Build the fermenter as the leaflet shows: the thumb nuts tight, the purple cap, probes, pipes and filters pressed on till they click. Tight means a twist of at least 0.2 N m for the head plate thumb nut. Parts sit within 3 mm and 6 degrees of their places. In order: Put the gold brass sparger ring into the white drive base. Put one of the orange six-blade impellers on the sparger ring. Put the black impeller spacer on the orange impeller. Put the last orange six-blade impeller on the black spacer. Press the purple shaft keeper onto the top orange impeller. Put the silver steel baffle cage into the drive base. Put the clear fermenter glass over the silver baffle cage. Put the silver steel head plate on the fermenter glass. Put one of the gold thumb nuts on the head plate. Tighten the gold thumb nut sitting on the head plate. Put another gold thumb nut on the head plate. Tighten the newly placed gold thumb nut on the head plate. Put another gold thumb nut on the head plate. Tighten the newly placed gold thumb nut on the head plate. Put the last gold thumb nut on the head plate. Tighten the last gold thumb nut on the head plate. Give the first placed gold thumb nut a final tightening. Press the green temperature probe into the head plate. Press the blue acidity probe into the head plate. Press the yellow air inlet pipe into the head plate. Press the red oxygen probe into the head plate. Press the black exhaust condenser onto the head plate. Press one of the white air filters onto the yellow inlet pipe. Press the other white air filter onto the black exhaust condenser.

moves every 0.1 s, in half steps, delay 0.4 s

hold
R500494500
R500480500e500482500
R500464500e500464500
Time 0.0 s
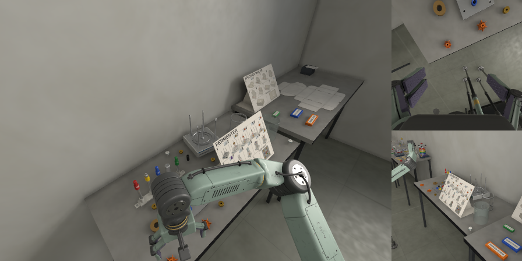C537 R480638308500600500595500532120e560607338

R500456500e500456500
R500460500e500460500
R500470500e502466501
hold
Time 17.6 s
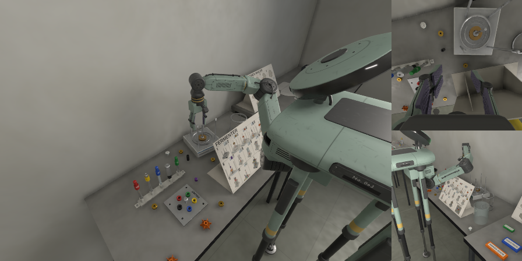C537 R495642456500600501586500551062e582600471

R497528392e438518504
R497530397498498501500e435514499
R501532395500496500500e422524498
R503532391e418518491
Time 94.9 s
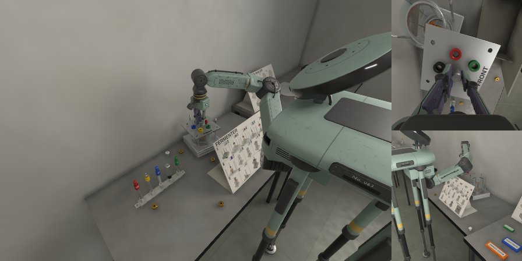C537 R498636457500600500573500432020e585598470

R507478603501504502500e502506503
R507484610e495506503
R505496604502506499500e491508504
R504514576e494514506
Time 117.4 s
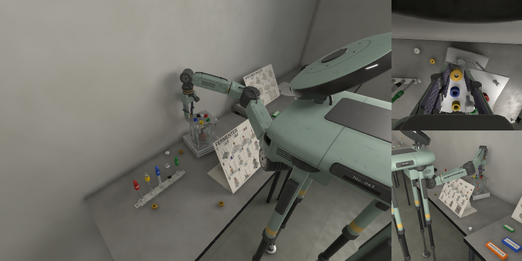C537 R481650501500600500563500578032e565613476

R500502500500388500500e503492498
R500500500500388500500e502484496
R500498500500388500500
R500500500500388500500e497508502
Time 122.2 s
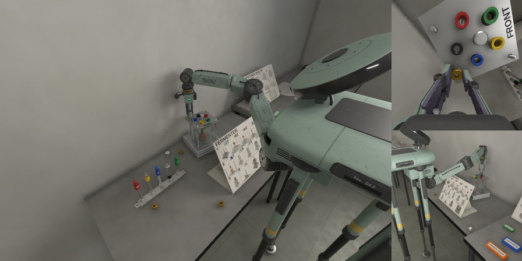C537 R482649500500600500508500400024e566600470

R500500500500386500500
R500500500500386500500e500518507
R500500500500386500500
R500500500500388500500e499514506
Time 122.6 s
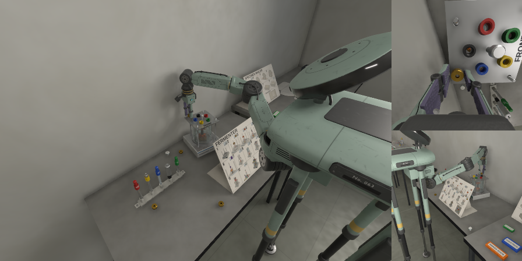C537 R481650501500600500557500418032e566603472

R500502500500388500500
R500500500500388500500e499514506
R499500498500390500500
R500500500502386499500e498512504
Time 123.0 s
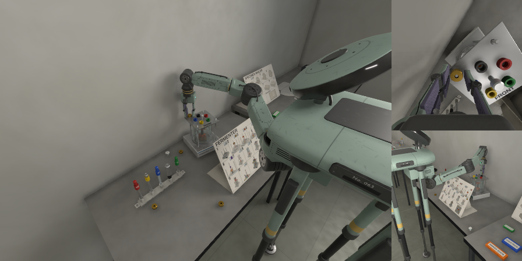C537 R481650501500600500599500487032e566608474

R500502500500386500500
R500500500500388500500e499512503
R500500500500388500500
R500500500500390500500e497510502
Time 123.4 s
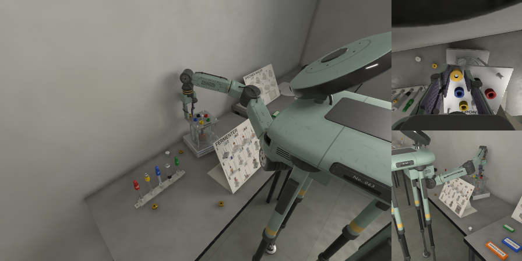C537 R481650501500600500578500563032e565611475

R500502500500390500500
R500500500500388500500e501512502
R500500500500388500500e503494498
R500500500500388500500e502486496
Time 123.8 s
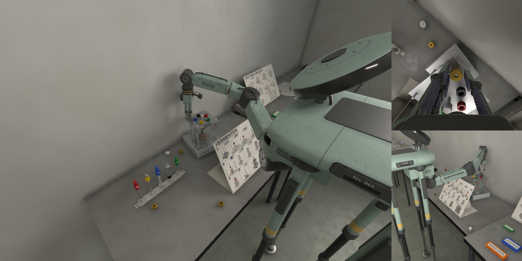C537 R481650501500600500504500600032e565614476

R500500500502390499500
R500500500500388500500e498504501
R500500500500388500500
R501500502501388502500e504496499
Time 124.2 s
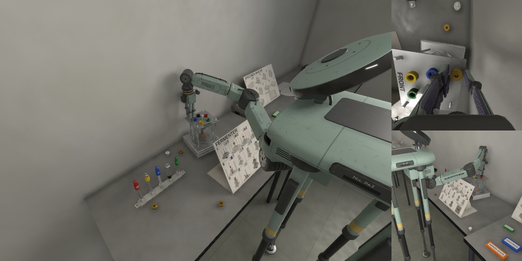C537 R481651501500600500429500571032e564615476

R493500500499386503500e501488497
R490500499500376488500
R491502501503372479500e448494493
R491506501501388473478e437492491
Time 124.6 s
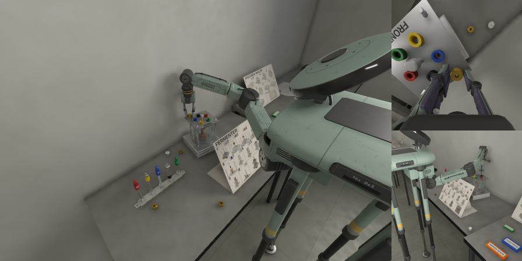C537 R482650501501600500400501498032e565616476

R490508499496468476500e440490492
R493510500490554478500e446482490
R495510503487598480500e447480489
R495510503481610489500e457488492
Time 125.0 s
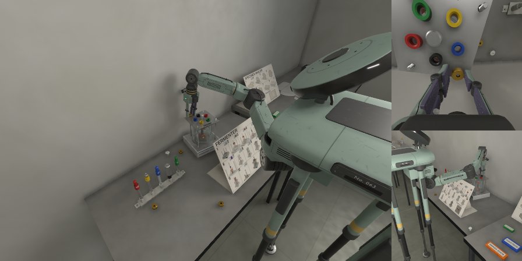C537 R483649501489599503432495427032e572617477

R495510508480616494500e465494494
R495510508481618496500e472496494
R497510509486618500500e481494496
R500510507498616501500e501492497
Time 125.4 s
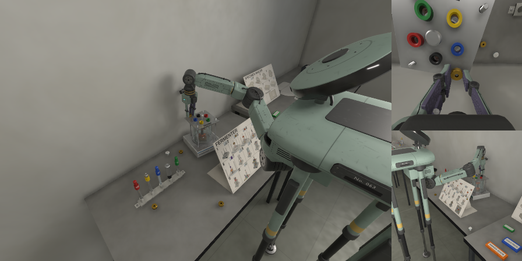C537 R482649500495600508420501440025e569613476

R500510507500618500500e505490497
R503510508500618500500e505486497
R504510507500618500500e507486496
R504510507500618500500e507488496
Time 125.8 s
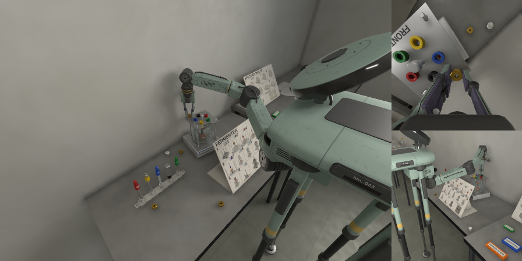C537 R481649500500600500402500518024e565611475

R505510504500616500500e507486496
R505510504499616498500e503482493
R507510503499618498500e505482492
R506510501499616498500e503494498
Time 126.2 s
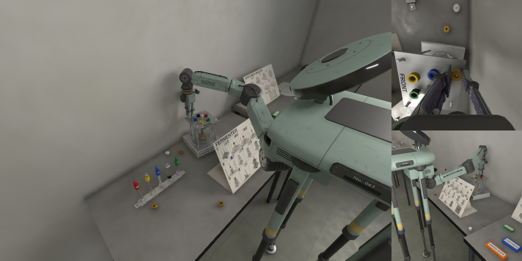C537 R481649500499600500447500585024e565608474

R506510501499616498500e502506503
R506510498499618498500e506502501
R506510498497616499500e505508504
R503510498497612499500e502508503
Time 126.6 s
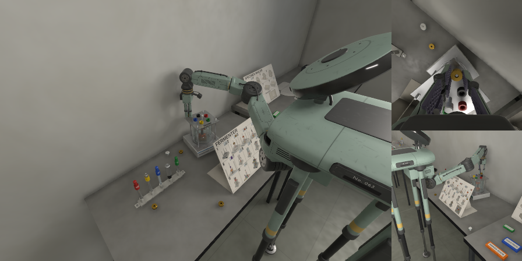C537 R480649501499600501527500596024e566604472

R503510498497614499500e502498499
R502508496497614499500e502508503
R501508497497618499500e502508503
R501508497498614501500e502496499
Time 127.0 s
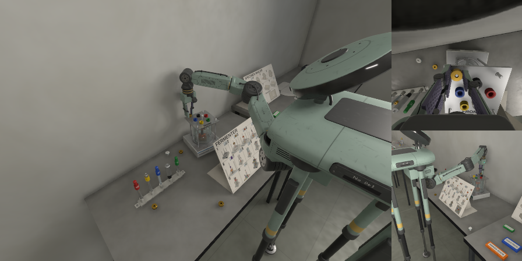C537 R481649501499600501589500545024e566604472

R498508497498614501500e501506502
R498508497498614501500
R496508498498614501500
R497508499498606501500
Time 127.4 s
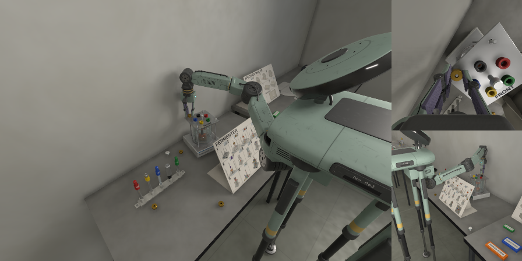C537 R481649501500600501594500465024e566604472

R496508501498570501500
R496508501500528500500
hold
hold
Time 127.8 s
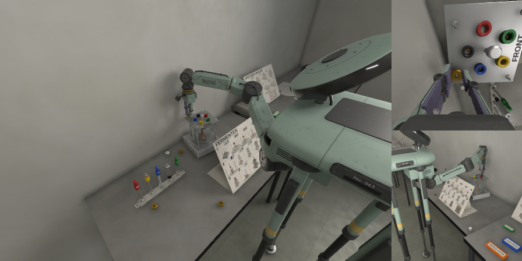C537 R482649501500600500538500407024e566604472

R494508502499458503510e504504502
R494508502498412501508e499512506
R496508501500394500500e498520508
R500502500500392500500e501520509
